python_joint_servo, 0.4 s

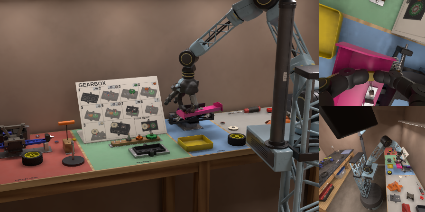R joints -13 33 32 107 -26 45 33, 579 389 999, 5 2 -100, 90 42 5, 7, tips 0 -17 157, 30 126 156, 0 13 160, -30 125 157. Torso joints 521. Base. Camera -1637 955 1720, 94 -18 -29, -19 -98 0
arm.servo_j([-0.224, 0.575, 0.556, 1.859, -0.452, 0.778, 0.582])
arm.gripper.move(0.007)
arm.move_thumb(0.000, -0.017, 0.157)
arm.move_index(0.030, 0.126, 0.156)
arm.move_middle(0.000, 0.013, 0.160)
arm.move_ring(-0.030, 0.125, 0.157)
torso.move(0.521)
base.move(0.000, 0.000, 0.000)

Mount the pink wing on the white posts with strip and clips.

arm.servo_j([-0.224, 0.575, 0.556, 1.860, -0.452, 0.778, 0.583])
arm.gripper.move(0.004)
arm.move_thumb(0.000, -0.016, 0.157)
arm.move_middle(0.000, 0.012, 0.160)
arm.move_ring(-0.030, 0.126, 0.157)
